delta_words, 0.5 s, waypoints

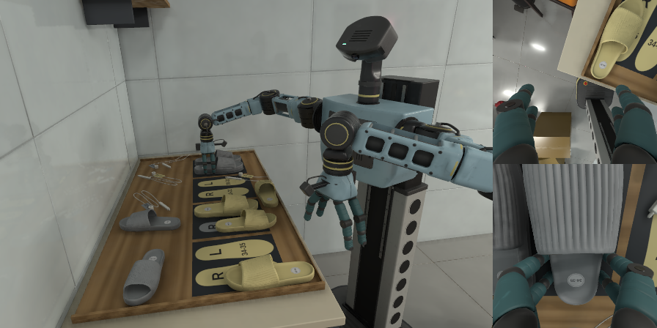R -193 572 1425, 0 100 1, 15 1 -99, 65, tips 19 -39 131, 19 42 131, -19 39 131, -19 -36 131. L 180 398 622, 0 100 0, -48 0 88, 112, tips 19 66 131, 19 -66 131, -19 -66 131, -19 66 131. Base. Camera 599, -1 37 93, 100 3 0

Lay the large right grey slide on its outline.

R up 1 near 1 tipaway 0 open 7t500495500i500505500m500505500r500495500 L right 0 B500500500
